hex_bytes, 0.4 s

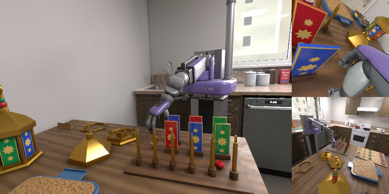R 47 285 687, 0 100 0, -88 0 -47, 58, tips 15 11 122, 21 83 123, 4 84 123, -12 84 120, -28 85 105. Base. Camera 1200, -1 19 98, 100 6 0

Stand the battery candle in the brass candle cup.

7EC80F8038008008006228008008008008008008008008008008008008008008007E88B7800
